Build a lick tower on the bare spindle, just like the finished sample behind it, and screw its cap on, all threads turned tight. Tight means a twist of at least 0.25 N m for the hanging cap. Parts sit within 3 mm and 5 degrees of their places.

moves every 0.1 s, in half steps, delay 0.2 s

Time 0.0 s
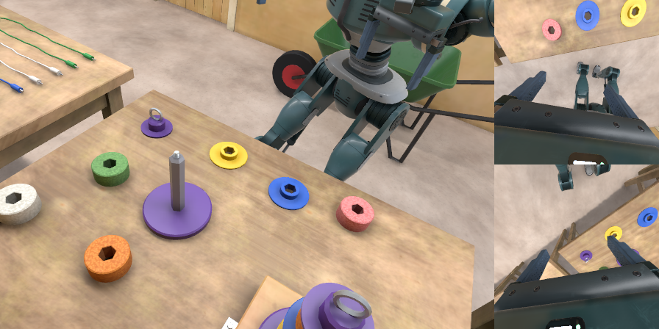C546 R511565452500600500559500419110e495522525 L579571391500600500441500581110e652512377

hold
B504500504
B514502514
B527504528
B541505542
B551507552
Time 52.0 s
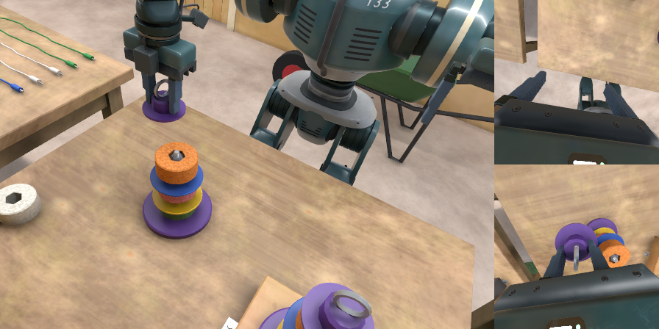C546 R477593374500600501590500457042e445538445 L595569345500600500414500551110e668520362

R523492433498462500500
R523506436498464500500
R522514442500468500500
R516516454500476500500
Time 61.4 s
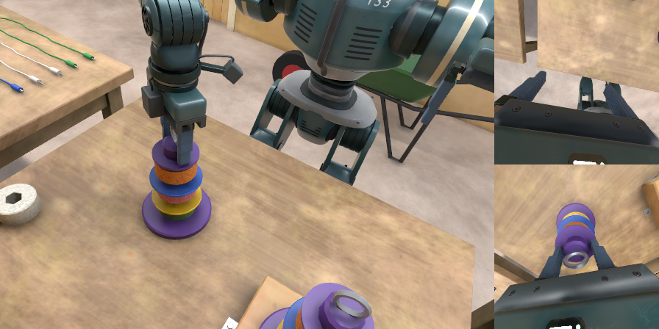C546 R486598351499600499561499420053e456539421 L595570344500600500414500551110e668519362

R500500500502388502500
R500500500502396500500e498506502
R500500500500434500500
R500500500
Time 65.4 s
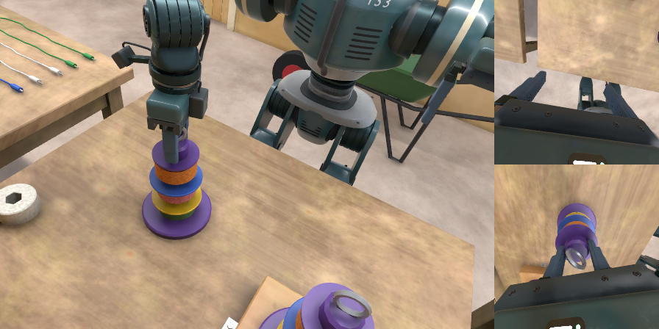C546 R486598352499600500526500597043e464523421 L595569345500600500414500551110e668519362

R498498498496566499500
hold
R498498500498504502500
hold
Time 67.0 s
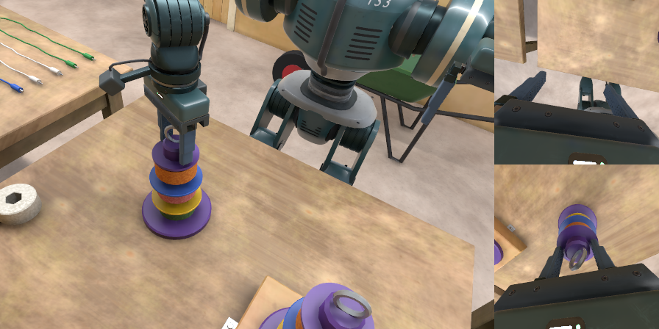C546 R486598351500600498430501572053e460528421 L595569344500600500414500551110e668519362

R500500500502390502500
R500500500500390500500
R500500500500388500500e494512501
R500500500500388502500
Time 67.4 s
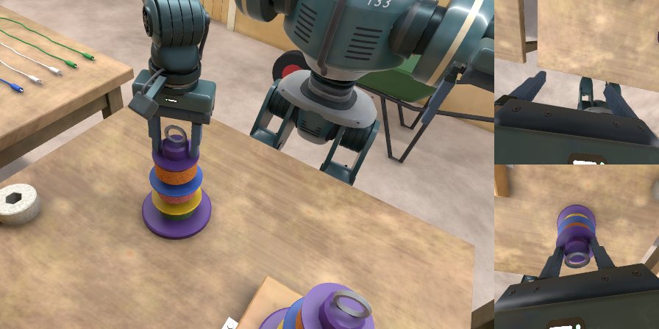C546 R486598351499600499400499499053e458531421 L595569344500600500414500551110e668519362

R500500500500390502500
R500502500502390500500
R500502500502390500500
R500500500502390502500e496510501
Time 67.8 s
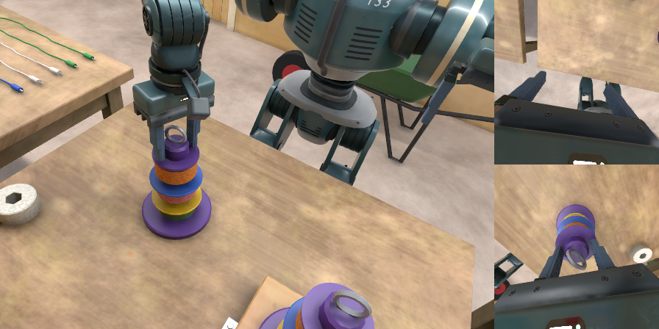C546 R486598351499600498432498427053e457534421 L595569344500600500414500551110e668519362

R500500500500390502500
R502500500500390502500
R500500500502390502500
R500500500502390502500e498508500
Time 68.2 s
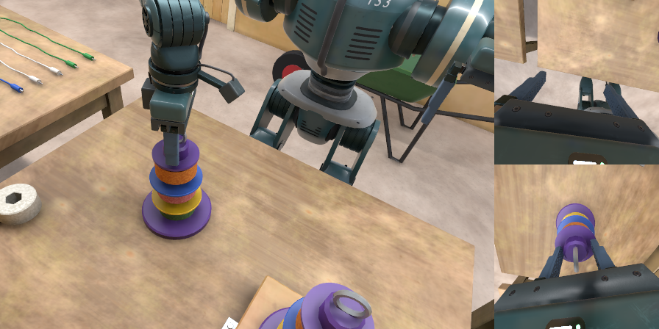C546 R486598351499600498506498400053e456538421 L595569344500600500414500551110e668519362

R500500500502390500500
R500500500502388500500
R498500500500388502500
R500500500500390502500e498506500
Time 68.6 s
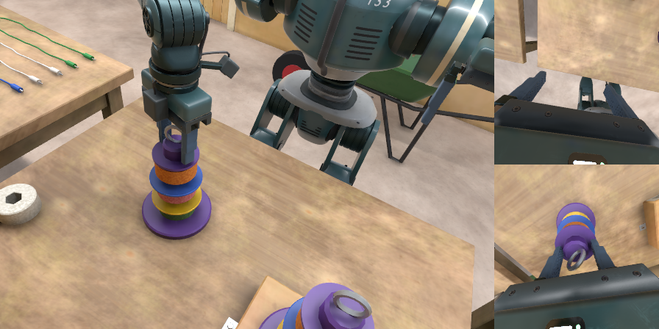C546 R486598351499600499576500435053e455540421 L595570345500600500414500551110e668519362

R500500500502398502500
R500500500502434500500
hold
R500500500500496500500
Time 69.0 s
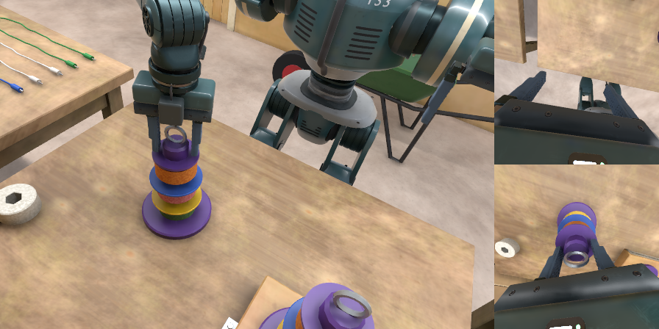C546 R486598351499600499600501505053e455542421 L595569345500600500414500551110e668519362

hold
R500500500500508500460
R500500500500546500460
R500500500498586500460
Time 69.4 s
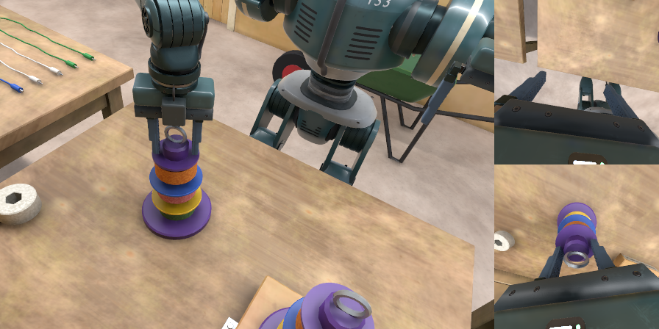C546 R486598351499600499600501508050e455543421 L595570344500600500414500551110e668519362

R500500498498606500460e504486501
R500500498498610498490
R502500498498610498490
R502500498498610498490
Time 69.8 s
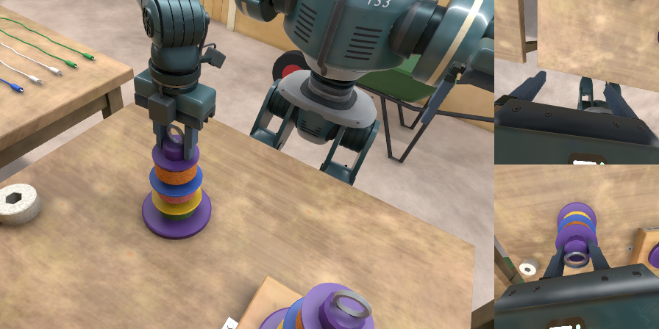C546 R485598352499600499587501450042e455541421 L595570345500600500414500551110e668519362

R502500498496610497500e501486504
R502500498496612497500
R502500498496612497500
R502500498496610497500
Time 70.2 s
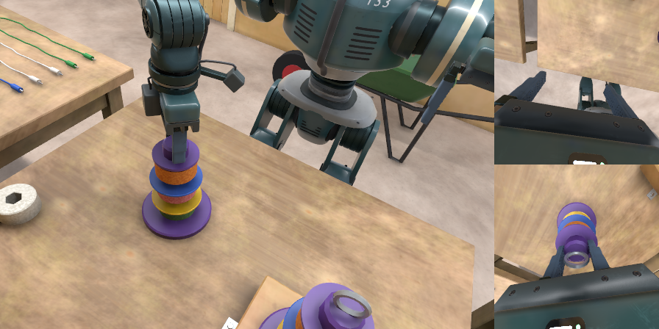C546 R485598352499600500524500403042e456539421 L595569345500600500414500551110e668519362

R503500496494610499500e504484503
R503500496494610499500
R503500496496610499500
R501500496496610499500
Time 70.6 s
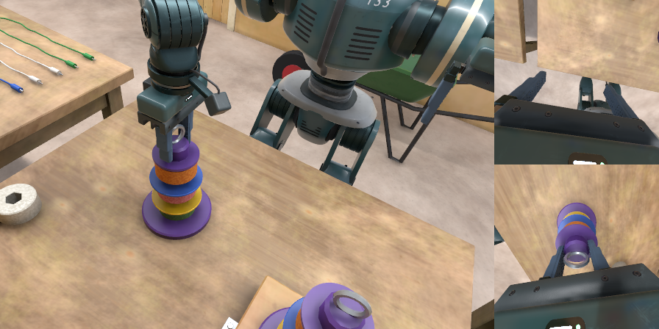C546 R485598352499600500446500416042e457536421 L595569345500600500414500551110e668519362

R501500496496610501500e506480503
R501500496496610501500
R501500496498612502500
R501500496498612500500
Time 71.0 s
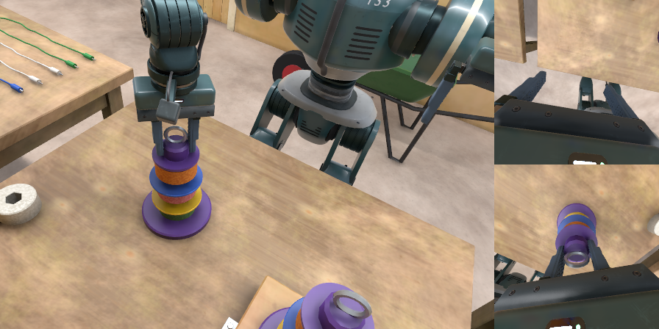C546 R486598352500600500402500480042e458533421 L595569345500600500414500551110e668519362

R501500496498610500500e510478501
R501500496498610500500
R501500496498610500500
R501500496498610500500
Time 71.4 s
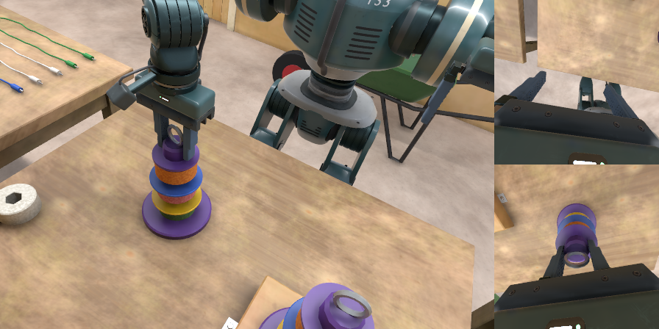C546 R486598352500600500425500566042e460528421 L595569345500600500414500551110e668519362

R501500496498610500500
R498500498496612499500e514476502
R498500498496612499500
R498500498496610499500
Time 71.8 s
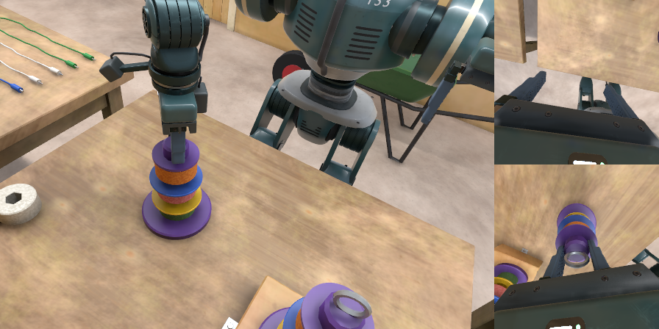C546 R486598352500600500485500599042e461526421 L595569345500600500414500551110e668519362

R498500498496610499500
R500500498496602499500
R500500498498566502500
R500500498498526502500
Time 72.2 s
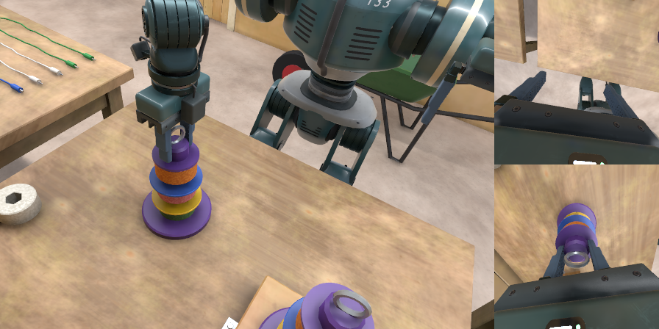C546 R486598352500600500561500579042e465521421 L595569344500600500414500551110e668519362

hold
hold
R500500498498454502511
R500500498498408502500
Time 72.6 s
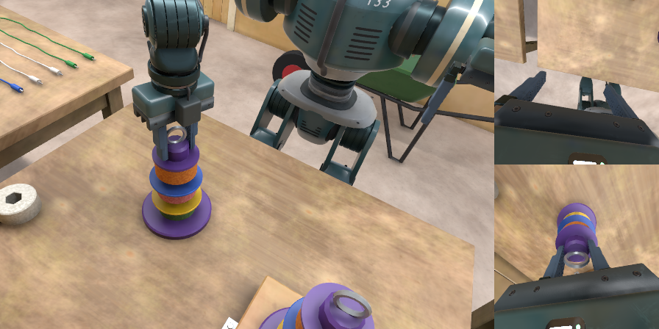C546 R486598352500600499576500565042e466520420 L595569345500600500414500551110e668519362

R498500500500390502500e485516504
R498500502500390502500
R500500500500390502500
R500500502500390502500
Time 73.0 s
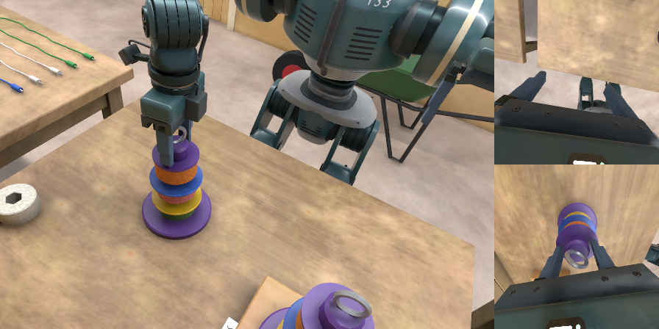C546 R486598351500600499523501597053e464522421 L595569344500600500414500551110e668519362

R500500500500390502500
R500500500502388502500
R500500500502388502500
R500500500500390502500e492514501
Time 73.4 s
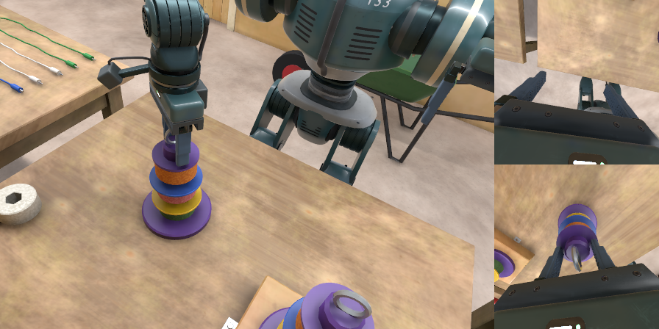C546 R486598351499600498446501584053e461527421 L595569345500600500414500551110e668519362

R500500500500390500500
R500502500502390500500
R500502500502390502500
R500500500500390502500e494512501
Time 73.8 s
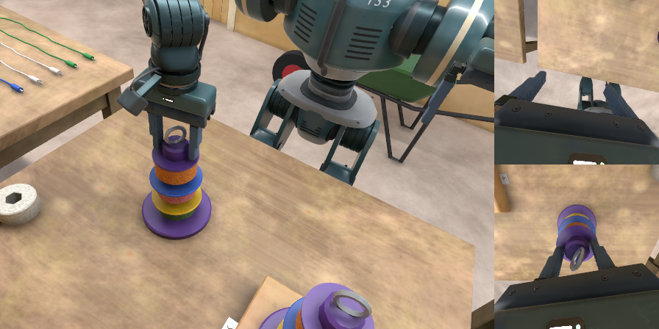C546 R486598351499600499402500518053e459531421 L595569345500600500414500551110e668519362

R500498500500390500500
R500500500502388500500
R500502500502388502500
R500500500500390502500
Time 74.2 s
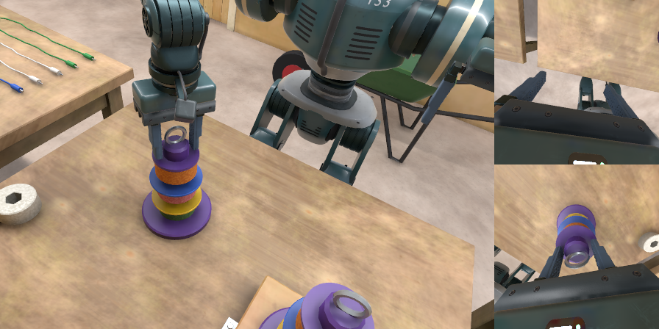C546 R486598351499600499425499433053e457535421 L595569345500600500414500551110e668519362

R500500500500390500500e495508503
R500500500502390500500
R500500500502390502500
R500500500500388502500
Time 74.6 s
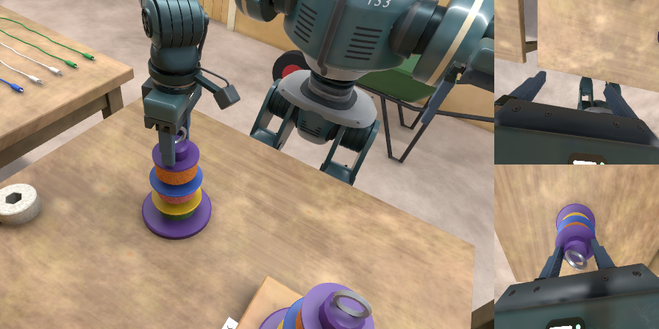C546 R485598351499600499487498401053e456537421 L595570345500600500414500551110e668519362

R500500500500388500500
R500500500502390500500e498508500
R500500500502390502500
R500500500500390502500
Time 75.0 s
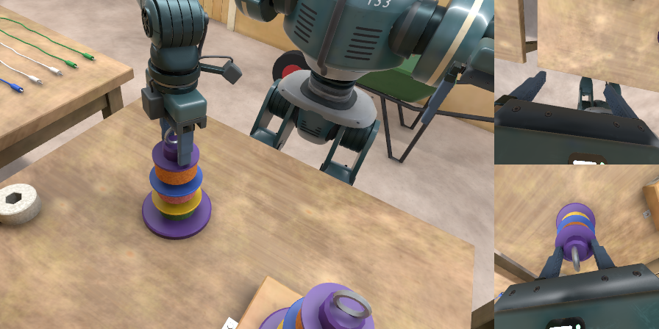C546 R486598351500600498563499422053e455540421 L595569345500600500414500551110e668519362

R500500500500390502500
R500500500502396502500
R500500500502434502500
R502500500500474500500
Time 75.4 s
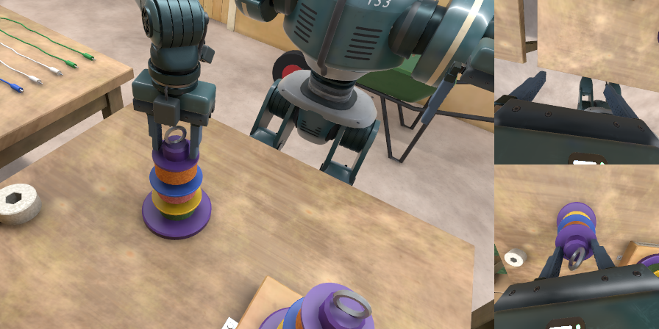C546 R485598351499600498600501491053e455542421 L595569345500600500414500551110e668519362

hold
R500502500
hold
hold
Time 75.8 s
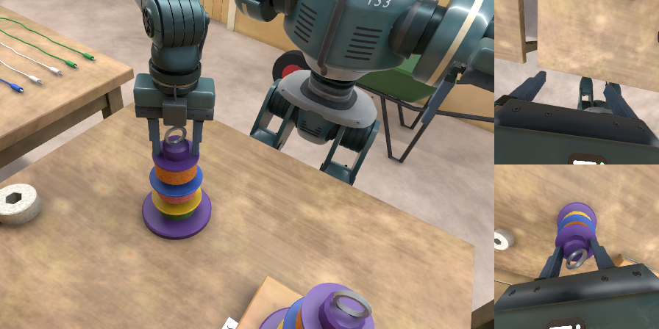C546 R486598351499600498599501512053e455543421 L595569345500600500414500551110e668519362

R500500500500546500460e502490502
R500500500500590498460
R500498500498610498460
R500498500498610498490e502486502
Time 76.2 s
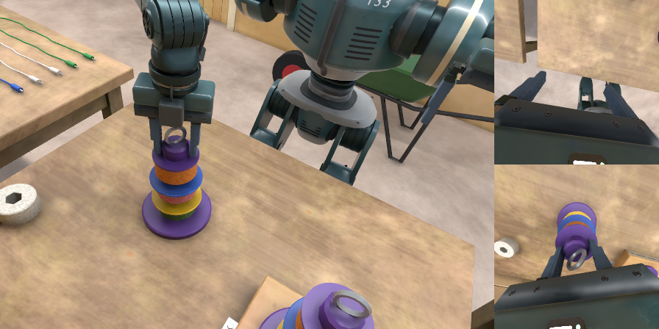C546 R486599351499600499599501490044e455543421 L595570344500600500414500551110e668519362

R502498500498612498490
R502498498498612498490
R502498498496610497500
R502498498496610497500e501486504
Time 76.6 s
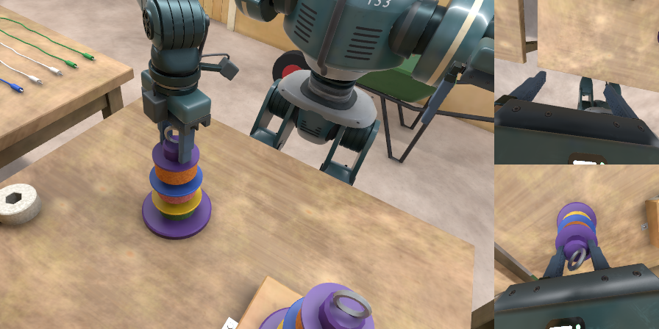C546 R485599352498600499561500421043e455540421 L595569344500600500414500551110e668519362

R502498498496612497500
R502498498494612497500
R502498498494610497500
R503498496494610499500e503484505
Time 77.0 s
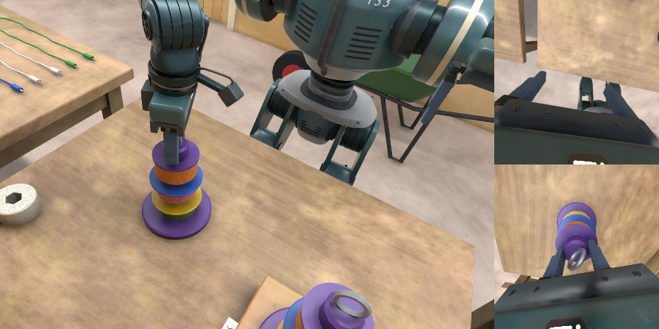C546 R485599352499600501484500401043e456538420 L595569344500600500414500551110e668519362

R503498496494610499500
R503498496496610501500
R501498496496610501500
R501498496496612501500e506480503
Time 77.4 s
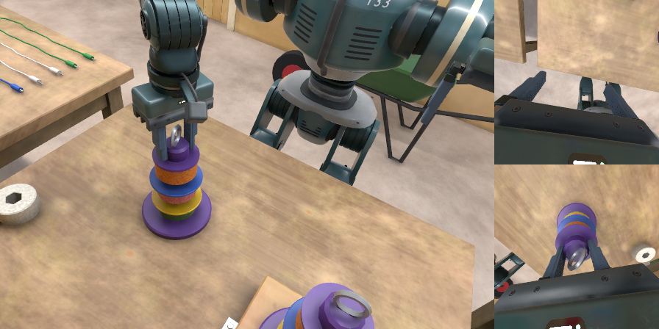C546 R485599352500600500418500443043e457535421 L595570345500600500414500551110e668520362

R501498496496612501500
R501498496496610501500
R500498498498610502500
R500498498498610502500e512476502
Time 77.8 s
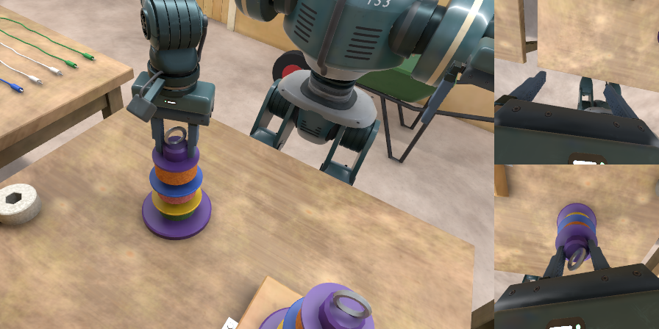C546 R486599352500600500402500520043e458532421 L595569345500600500414500551110e668519362

R500498498498612500500
R498498498498612500500
R498498498498610500500
R498498498498610500500e514474500
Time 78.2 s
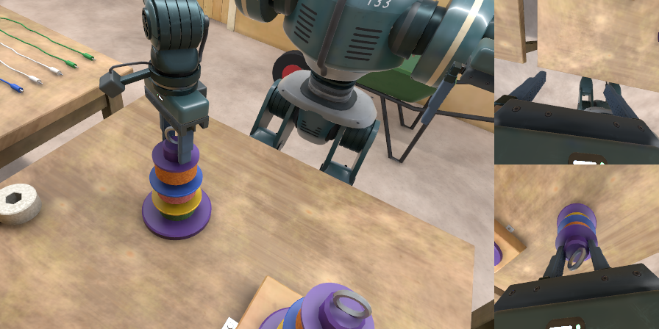C546 R486599352500600499456500590043e461527421 L595570344500600500414500551110e668520362

R498498498498612500500
R498498498498612500500
R498498500496610499500
R498498500496602499500
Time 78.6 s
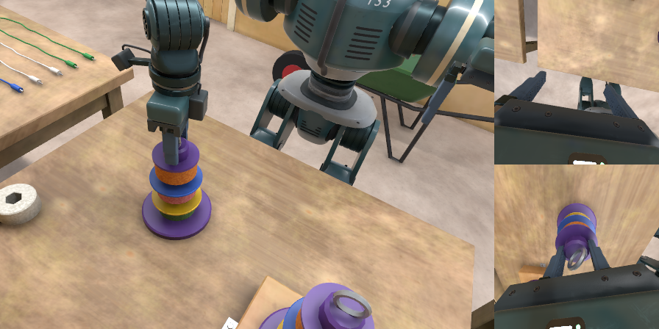C546 R486599351499600500525500597043e463524420 L595569344500600500414500551110e668519362

R498498500498566500500
R500498500498526502500
hold
hold
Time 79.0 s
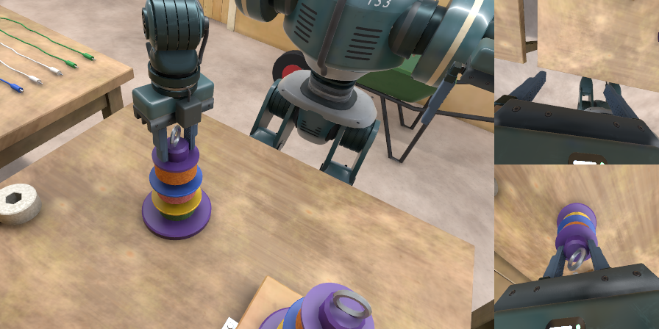C546 R486599351500600500575501566043e466520420 L595570344500600500414500551110e668519362

R500498500498456502510
R500498500498410502500
R500500502500392502500
R500502500500392502500
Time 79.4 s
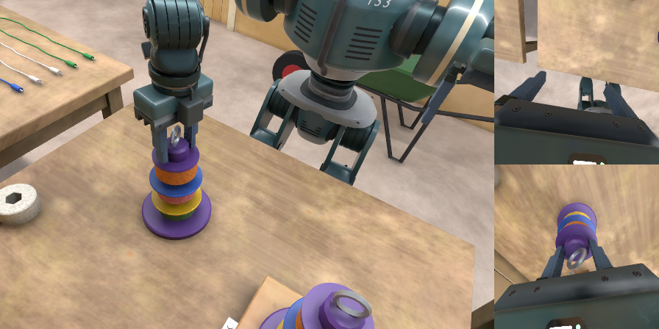C546 R486599351500600499560501580052e465521420 L595569344500600500414500551110e668519362

R500502500500392502500e490516501
R500500500500392502500
R500500500502392502500
R500500500502392502500
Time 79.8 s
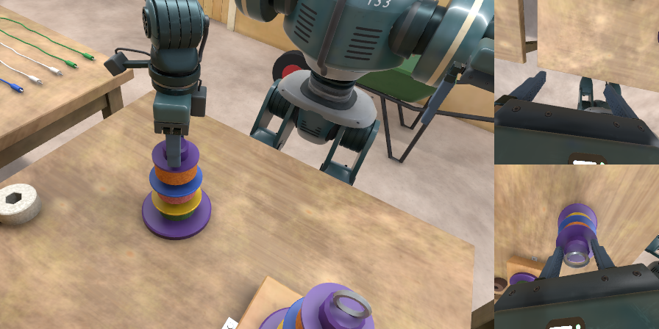C546 R486599351499600498485502599053e462525421 L595570344500600500414500551110e668519362

R500500500500392500500
R500500500500392500500
R500500500502392502500
R500500500502392502500e496510499
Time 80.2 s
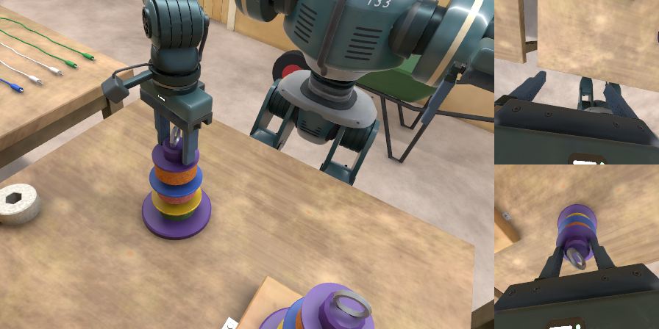C546 R486599351500600498414501551053e459531421 L595569345500600500414500551110e668519362

R500502500500392502500
R500500500500392500500
R500500500502392500500
R500500500502392502500
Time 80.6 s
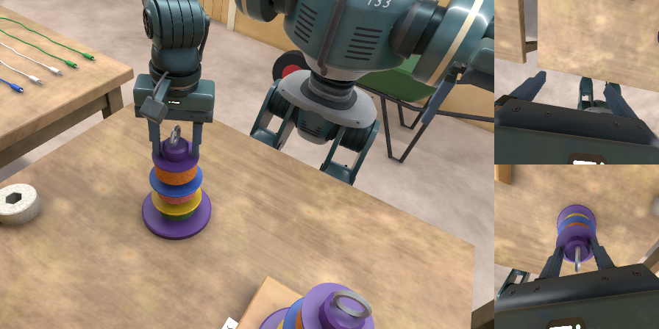C546 R486599351499600499403499474053e457534421 L595569345500600500414500551110e668519362

R500500500500392502500e496510501
R500500500500392500500
R500500500500392500500
R500500500502392502500
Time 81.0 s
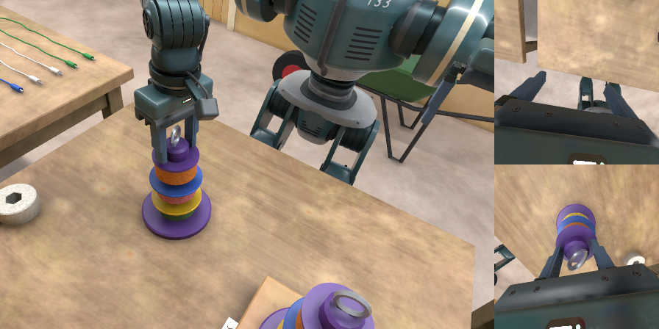C546 R486599351499600498442498418053e457536421 L595570344500600500414500551110e668519362

R500500500502392502500e498508498
R500500500502392502500
R500500500500392500500
R500502500500392500500
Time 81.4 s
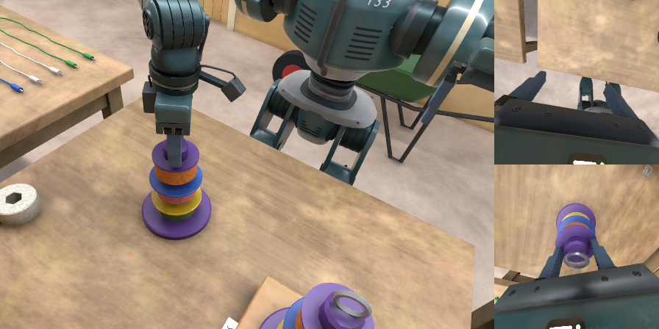C546 R486599351499600499518499402053e456539421 L595569344500600500414500551110e668519362

R500502500500392502500
R500500500502392502500e500504498
R500500500502392502500
R500498500502400502500
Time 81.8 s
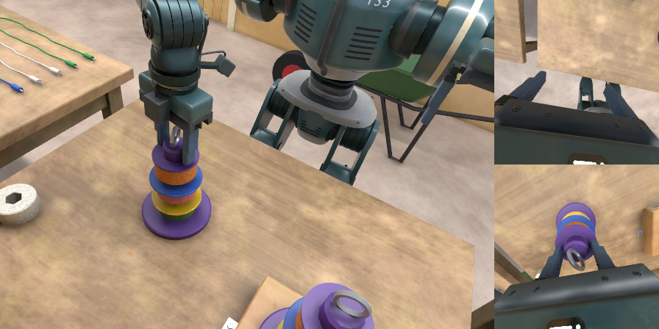C546 R486599351499600498582500443053e455542421 L595569344500600500414500551110e668519362

R500500500500436500500
R500500500500476500500
hold
hold
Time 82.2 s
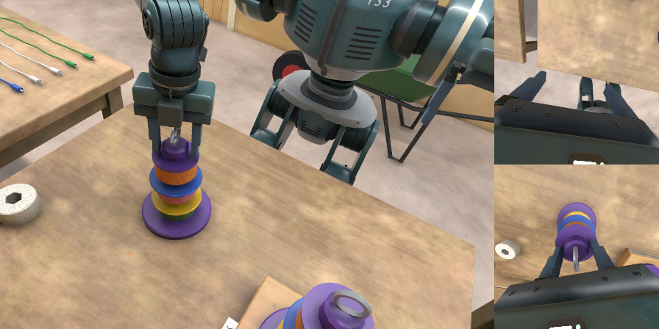C546 R485599351499600498600501498053e455543421 L595569344500600500414500551110e668519362

R500500500500544500460
R500500500500588498460
R500500500498606498460e504486499
R502500500498608498490
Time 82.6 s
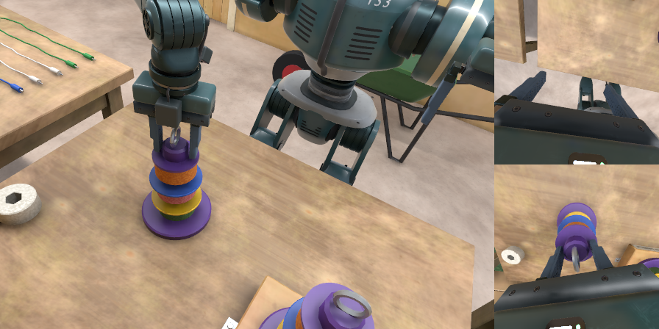C546 R486599351499600499597501477045e455543421 L595569344500600500414500551110e668519362

R502500500498608498490
R502500500498608498490
R502500500498608498500
R502502500496608497500e501486504
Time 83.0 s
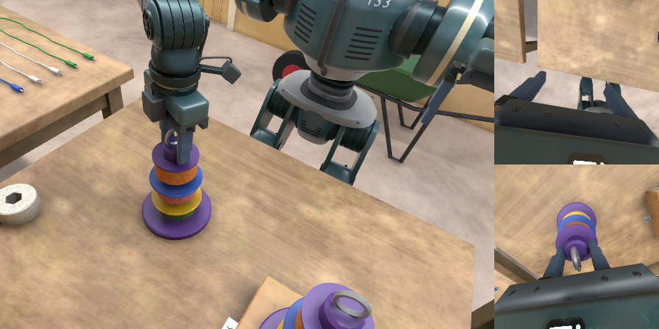C546 R485599351498600499544500410043e456540421 L595570344500600500414500551110e668519362

R502502498496608497500
R502504498496608497500
R502504498494608497500
R502504498494606499500
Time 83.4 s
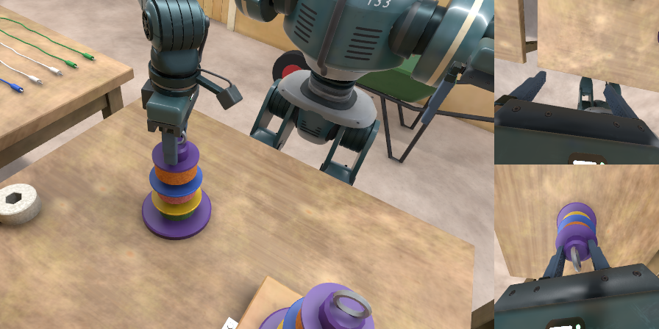C546 R485599352499600500476500403043e456538420 L595569344500600500414500551110e668519362

R502504498496590499500e501486506
R500504498496572499500
R500504498496564501500
R500504498496564501500
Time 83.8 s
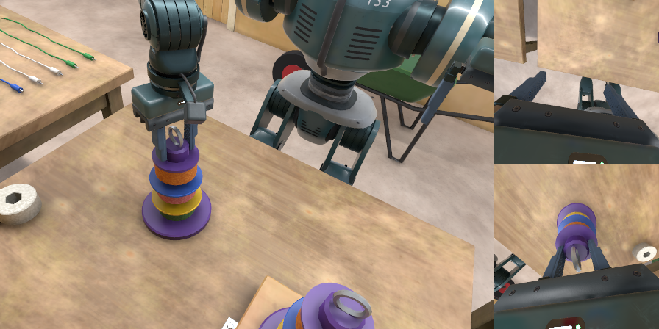C546 R485599352500600500419500441043e457536421 L595569345500600500414500551110e668519362

R500504498498564502500
R500504498498564502500
R500504498498562502500
R500504498498562502500e506486501
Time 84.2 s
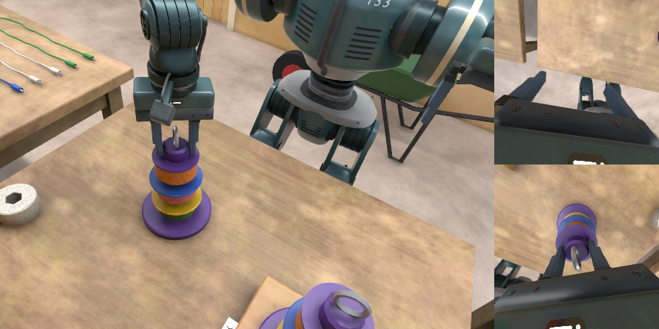C546 R485599352500600499400500490043e457534421 L595569345500600500414500551110e668519362

R500504498498564502500
R500504498498564502500
R500504498498562500500
R500504498500560500500
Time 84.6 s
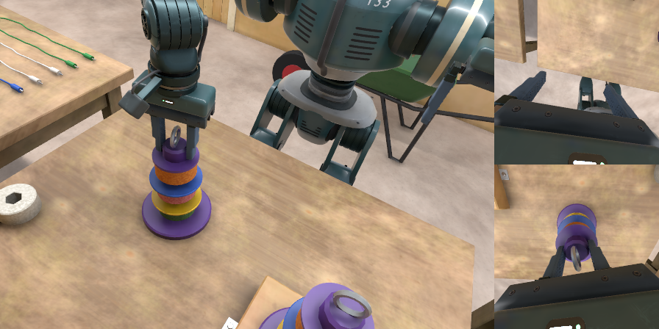C546 R486599352500600499405500530043e458532421 L595569345500600500414500551110e668520362

R500504498500548500500
R500500500500486500500
hold
hold
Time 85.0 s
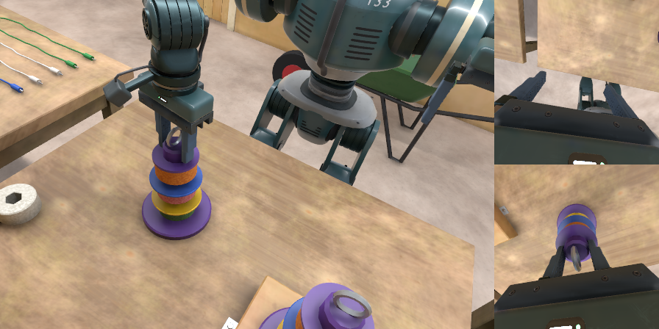C546 R486599352499600499421500561043e459530421 L595569345500600500414500551110e668519362

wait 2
R500504500500502500500
R500506500500506500500
R500506500500516500500
R500506500500522500500
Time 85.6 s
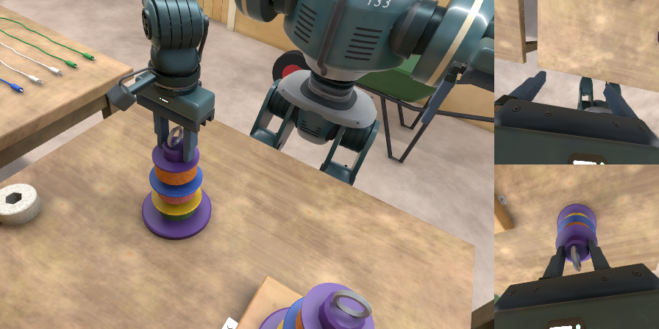C546 R486599352499600499414500551043e459531421 L595569345500600500414500551110e668519362

R500506500500516500500
hold
hold
R500504500500504500525
